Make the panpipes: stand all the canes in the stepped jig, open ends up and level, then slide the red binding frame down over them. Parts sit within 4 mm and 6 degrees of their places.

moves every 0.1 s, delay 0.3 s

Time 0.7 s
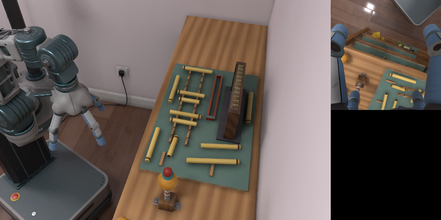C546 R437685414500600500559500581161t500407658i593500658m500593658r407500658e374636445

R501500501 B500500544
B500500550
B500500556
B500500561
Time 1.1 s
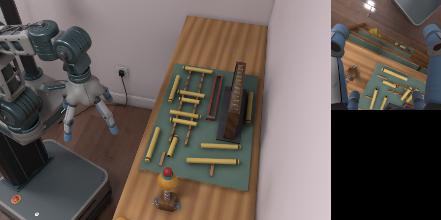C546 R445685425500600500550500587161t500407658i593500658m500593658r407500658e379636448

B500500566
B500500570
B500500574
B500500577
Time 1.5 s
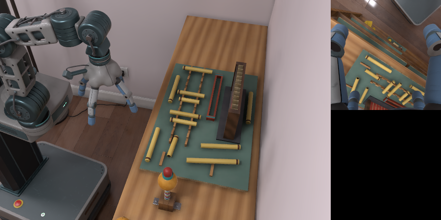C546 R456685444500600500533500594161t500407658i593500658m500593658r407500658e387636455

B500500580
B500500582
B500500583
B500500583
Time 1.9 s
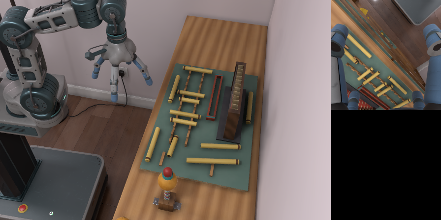C546 R464685472500600500510500599161t500407658i593500658m500593658r407500658e394636466

B500500583
B500500582
B500500580
B500500577
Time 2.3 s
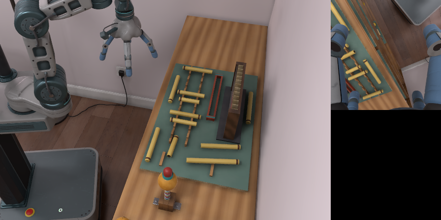C546 R466685503500600500485500599161t500407658i593500658m500593658r407500658e399636479

B500500574
B500500570
B500500566
B500500561
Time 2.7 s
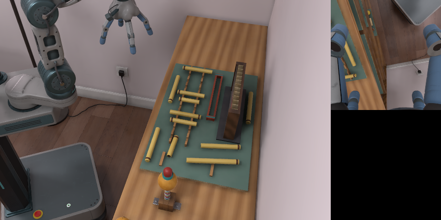C546 R460685531500600500462500592161t500407658i593500658m500593658r407500658e401636493

B500500556
B500500550
B500500543
B500500536
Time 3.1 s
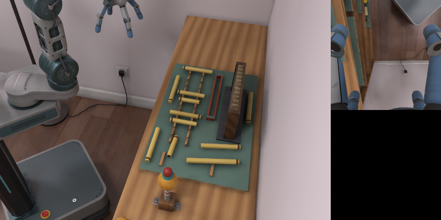C546 R452685550500600500447500585161t500407658i593500658m500593658r407500658e400636501

B500500529
R500500499 B500500522
B500500515
R501500499 B500500507
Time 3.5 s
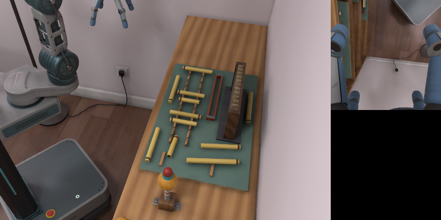C546 R443685563500600500436500577161t500407658i593500658m500593658r407500658e399636509

B504500502
B514500499
B528500499
B541500499
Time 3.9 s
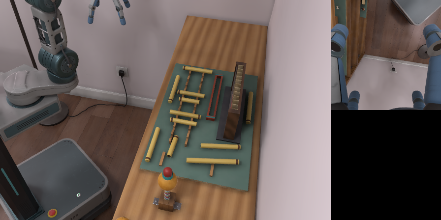C546 R441685567500600500433500575161t500407658i593500658m500593658r407500658e398636512

B551500500
B557500500
B560500500
B558500499
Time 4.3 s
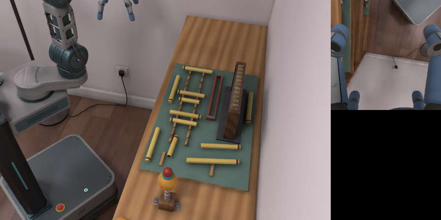C546 R451685576500600500433500575161t500407658i593500658m500593658r407500658e406636519

B554500499
B546500500
B535500500
B521500500
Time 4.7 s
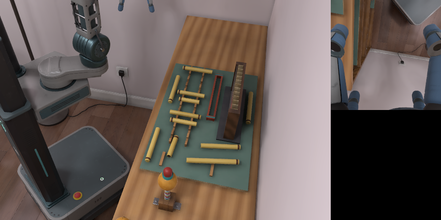C546 R471685593500600500434500575161t500407658i593500658m500593658r407500658e425636536

B508500499
B502500494
B503500485
B507500474
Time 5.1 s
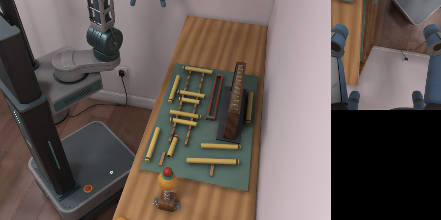C546 R481685602500600500434500575161t500407658i593500658m500593658r407500658e437636546

B510500464
R501500499 B512499455
B514499446
B517499440
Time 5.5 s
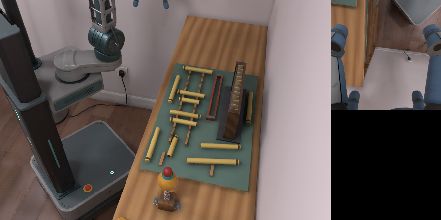C546 R486685598500600500438500578161t500407658i593500658m500593658r407500658e439636545

B518499435
R500500500 B519499429
B521498425
R500500499 B522498422
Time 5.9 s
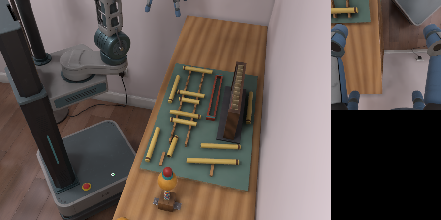C546 R504685581500600500454500589161t500407658i593500658m500593658r407500658e448636538

B522498422
B521498423
B521498423
B520498426
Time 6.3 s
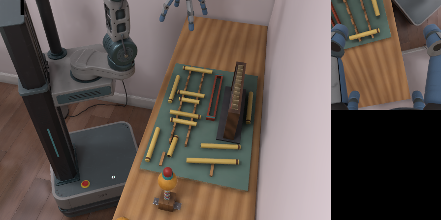C546 R521685556500600500477500597161t500407658i593500658m500593658r407500658e457636528

B519498430
B518499436
B517499442
B514499449
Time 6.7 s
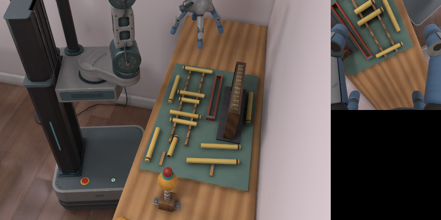C546 R531685529500600500500500600161t500407658i593500658m500593658r407500658e462636516

B512499456
B509499465
R501500501 B507499475
B504499485
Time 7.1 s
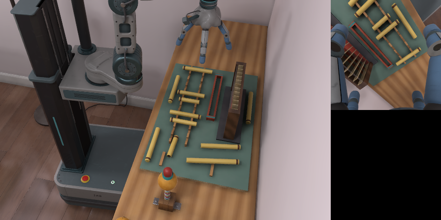C546 R535685509500600500516500599161t500407658i593500658m500593658r407500658e464636508

R500499501
hold
hold
hold
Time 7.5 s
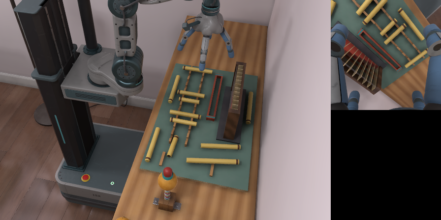C546 R536685503500600500521500598161t500407658i593500658m500593658r407500658e465636505

Rt500501500i499500500m500499500r501500500 B500500500
R503501498500498500500t500512500i488500500m500488500r512500500
R508504495500495501500
R515508490500490501500t500511500i489500500m500489500r511500500
R522511486500486501500t500510499i490500499m500490499r510500499
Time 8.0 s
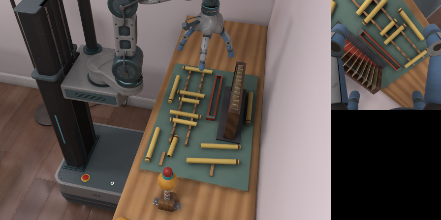C546 R535685503500600500520500598161t500407658i593500658m500593658r407500658e465636505

R529516480501481501500t500511500i489500500m500489500r511500500
R535520476501476501500t500511500i489500500m500489500r511500500
R538522474500473500500t500512500i489500500m500489500r511500500
R537522473500473499500t500511500i489500500m500489500r511500500
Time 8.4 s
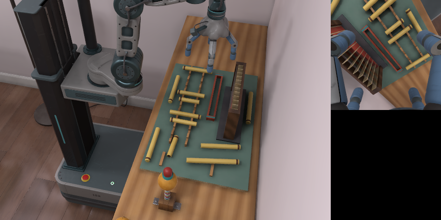C546 R541688499499600500507500600139t500421658i580500658m500580658r420500658e472636504

R534521475500475498500t500511500i489500500m500489500r511500500
R529518478500478497500t500512500i489500500m500489500r511500500
R521512485500484497500t500512500i489500500m500489500r511500500
R513507490500490498500t500505500i489500500m500489500r511500500
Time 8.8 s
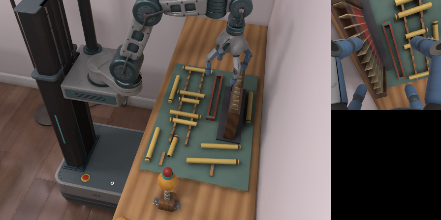C546 R558698487497600500466499594109t500437658i565500658m500565658r435500658e491643498

Rt500504500i495500500m500495500r505500500
R502500499i495500500m500495500r505500500
Rt500506499i494500499m500494499r506500499
Rt500501500i499500500m500499500r501500500
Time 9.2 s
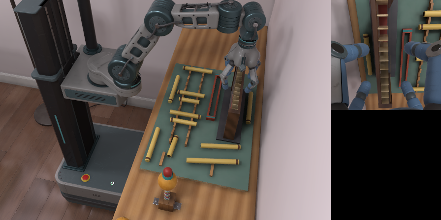C546 R566703482499600500447500585085t500449658i553500658m500553658r447500658e496646495

Ri499500500m500499500r501500500
R500503499i501500500m500501500r499500500
R500509499
R500517500e496512492
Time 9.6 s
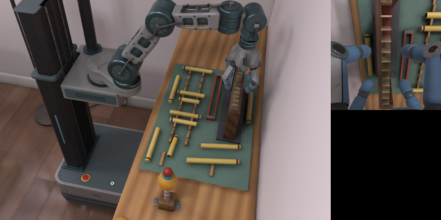C546 R566703482500600500447500585077t500453657i549500657m500548657r452500657e496646494

R500524500
R499529501
R500534501
R500536500
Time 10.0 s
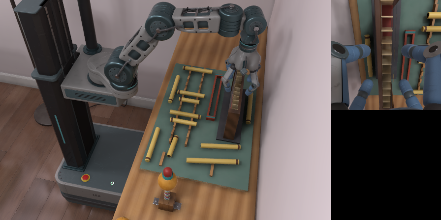C546 R566706481500600500448500585080t500451658i549500658m500549658r451500658e496649492

R500535500
R500529500
R500521500
R500512500
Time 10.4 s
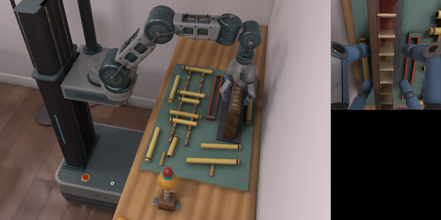C546 R566720482500600500447500585080t500451658i549500658m500549658r451500658e495651492

hold
hold
hold
Rt500518501i491500502m500492502r508500502
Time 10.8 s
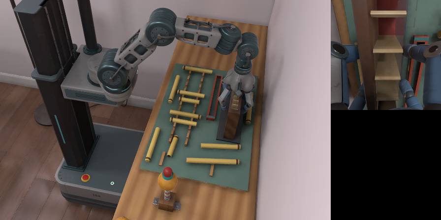C546 R566730482500600500447500585080t500451658i549500658m500549658r451500658e496653491

Ri492500502
Rt500519500i491500502m500491502r509500502
Rt500515498i489500500m500489500r511500500
Rt500521494i488500499m500488499r512500499
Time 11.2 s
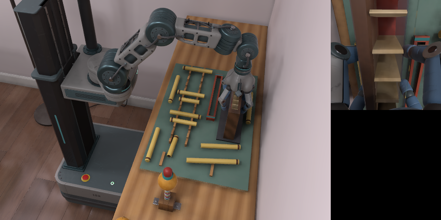C546 R566730482500600500447500585069t500459659i546500658m500547658r453500658e496653491

Rt500525491i487500498m500487498r513500498
Rt500527489i486500498m500486498r512500498
Rt500528487r513500498
Rt500529485i486500497r513500497
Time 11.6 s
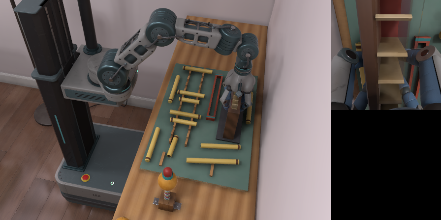C546 R567730481500600500447500585050t500469659i538500660m500538660r466500659e496653491

hold
hold
R498497501t500529485r511500497
R497493501
R496490502
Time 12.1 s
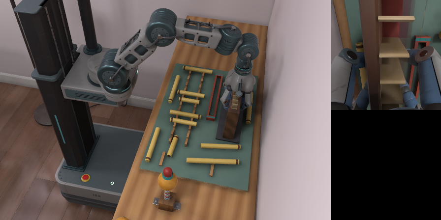C546 R567730481500600500448500585049t500471659i538500661m500538661r469500660e496653491

R495488502499499499500
R494488502
R494488502500498499500
R493488502500498500500
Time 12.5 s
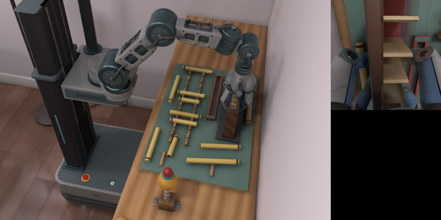C546 R566729481499600501447499585048t500472658i540500661m500539661r469500660e495652491

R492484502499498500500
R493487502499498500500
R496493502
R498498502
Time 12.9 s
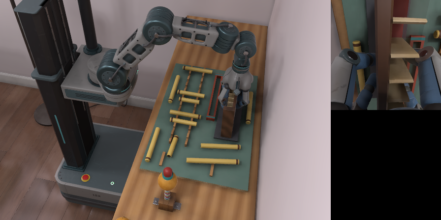C546 R564727482500600500446500584046t500475657i542500662m500540662r471500660e492650491

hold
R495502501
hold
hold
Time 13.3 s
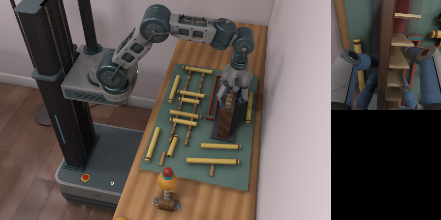C546 R564725482501600500445501583044t500477656i546500662m500540662r471500660e491650491

Rt500484500i499500500m500511500r490500500
Rt500488497i499500500m500513500r491500499
Rt500490496i499500500m500514500
Rt500489496i501500500m500507500r493500498
Rt500483498m500498500r491500498
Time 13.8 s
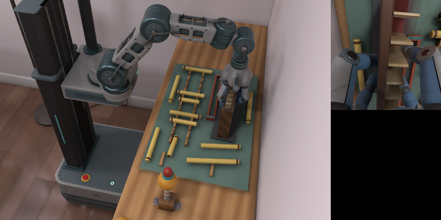C546 R563725482501600500445501583051t500472656i546500662m500542662r467500660e491650491

Rt500477501m500495500r489500499
R500507500t500490504m500495500r484500501
R500507500t500500504i502500498m500498498r493500500
Rt500505503i505500497m500501497r499500500
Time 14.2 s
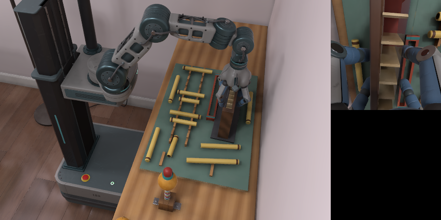C546 R562725483500600500445500583080t500451652i545500662m500550662r455500658e491650491

Rt500504502i506500497m500503497r504500499
Ri503500497m500502497
Ri500500498
hold
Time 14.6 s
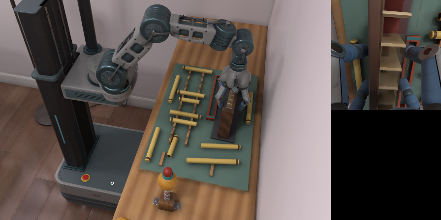C546 R562726483500600500445500583080t500450657i549500660m500549659r449500658e491650491

R500497500
R500491500i500500499
R500481500
R500470501
R500463501
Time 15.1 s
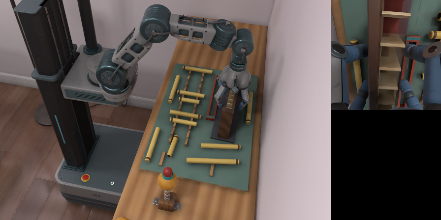C546 R562726483500600500445500583080t500451657i549500658m500549658r450500658e491650491

R500462500e500499501
R500469500
R500479499
R500488500
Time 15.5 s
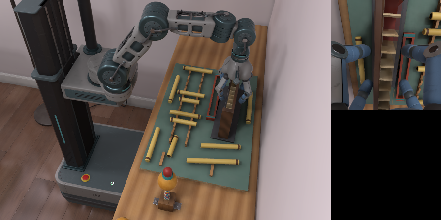C546 R562715483500600500445500583080t500451657i549500657m500549658r450500658e490648492

hold
hold
hold
R504499502500500499500t500506500i494500500m500494500r507500500
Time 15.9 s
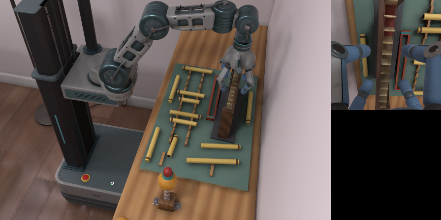C546 R562705483500600500445500583080t500451657i549500657m500549658r450500658e491648493

R510496503500501498500t500512500i488500500m500488500r513500500
R519493505500501497500t500512500m500488500r513500500
R527491507500502495500t500512500i488500500m500488500r513500500
R536493513500502495500t500511500i488500500m500488500r512500500e526507515
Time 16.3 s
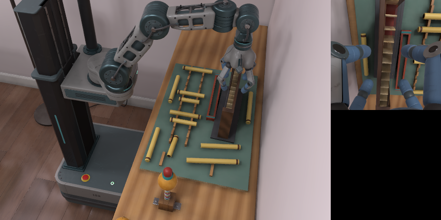C546 R564704483502600500445501584070t500456657i545500657m500545658r455500658e492648493

R541499518500502496500t500504499i494500498m500493498r507500498e534508520
R538513524500501501500t500514495i479500492m500478492r522500491e536512520
R528524524500500505500t500503499i496500499m500495499r506500498e535514518
R517523518500500505500t500512496i484500494m500484494r517500493
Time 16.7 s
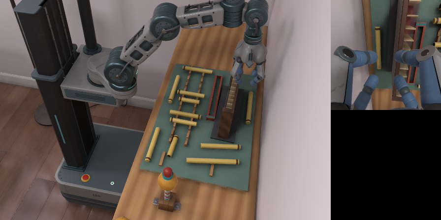C546 R576701487507600500447504585045t500469658i533500657m500533658r468500658e500651496

R509517512500500504500t500496503i506500504m500507504r492500504
R503515505t500503499i496500499m500495498r504500499
R501518501t500493503i509500504m500510504r489500505
R500527500i506500503e497495502
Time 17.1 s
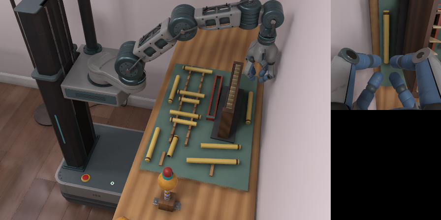C546 R586709496501600500448501585023t500478654i520500653m500519653r482500653e514656503

R500536500e497495503
R500541501e499499500
R499539499m500501501
R499529499
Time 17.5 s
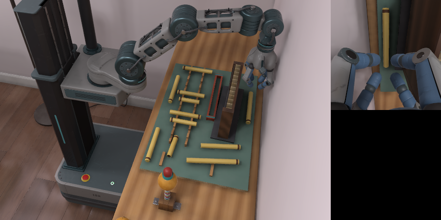C546 R587719497500600500448500585035t500472657i526500657m500526656r474500657e515657504

R500519500
R500509501
hold
hold
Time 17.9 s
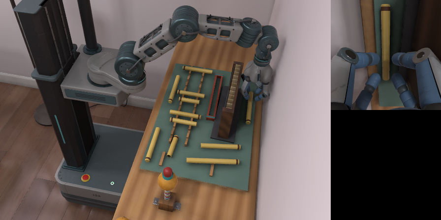C546 R587734497500600500448500585038t500472657i528500658m500528658r472500657e516658504

hold
hold
R500505499
R500510499
R501515500
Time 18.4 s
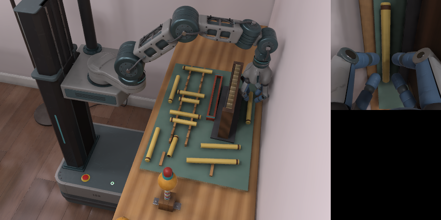C546 R587735497500600500448500585038t500472657i528500658m500528658r472500657e516658504

R501517500
R500516500
R500512499
R500509500
